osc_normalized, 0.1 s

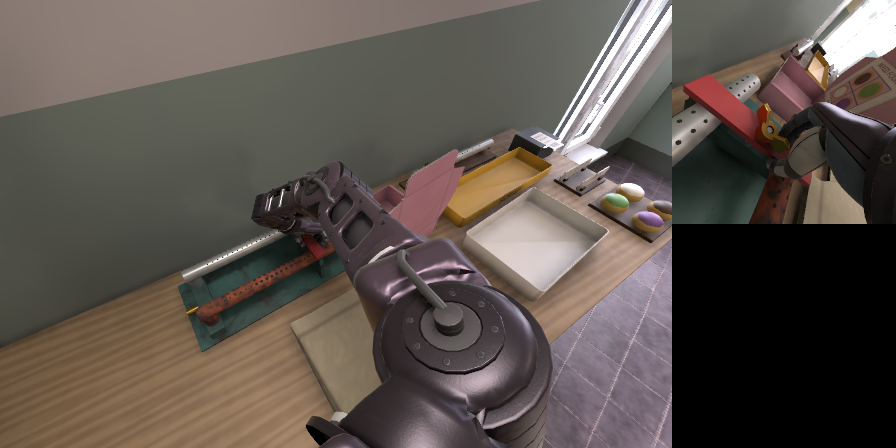R 474 -464 114, -3 1 -100, -35 -94 0, 28, tips 13 17 104, 18 58 106, 3 58 105, -10 59 102, -23 58 92. Base. Head -54 48. Camera 98 -68 774, 40 -55 -74, -81 -59 0

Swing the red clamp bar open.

[-0.003, -0.006, 0.000, -0.001, 0.000, 0.055, 0.69, 0.000, -0.029, 0.000, 0.000, 0.018, 0.000, 0.000, 0.011, 0.001, 0.000, -0.009, 0.000, 0.000, -0.010, 0.000, 0.000, 0.000, 0.000, 0.000, 0.000]
